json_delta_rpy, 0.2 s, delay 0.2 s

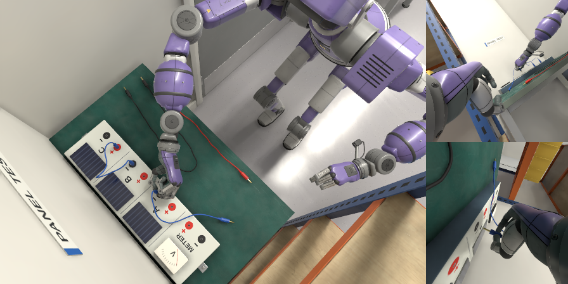R 785 -25 91, 94 0 -35, 1 100 3, 1, tips 18 35 106, 19 55 108, 7 46 62, -10 43 55. L 406 280 42, 74 -34 -57, -52 25 -82, 11, tips 18 -29 106, 18 -66 107, 6 -43 74, -10 -40 66. Base. Camera 760 210 1123, -20 -21 -96, -71 70 -1

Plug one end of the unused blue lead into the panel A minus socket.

{"right": {"position": {"x": -0.1, "y": -0.4, "z": -3.7}, "rotation": {"roll": -1.5, "pitch": 0.4, "yaw": 0.0}, "grip": 0.00}, "left": {"grip": 0.12}}
